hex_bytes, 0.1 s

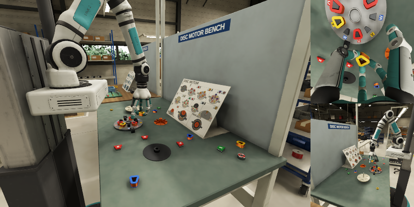R -84 287 782, -4 100 -5, 99 3 -14, 31, tips 0 -23 146, 89 -29 145, 13 20 146, -13 19 146, -88 -29 145. Base. Camera 389, 0 28 96, 100 1 0

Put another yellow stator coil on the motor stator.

80880186E800800800E66800800800800800800800800800800800800800800800800800800
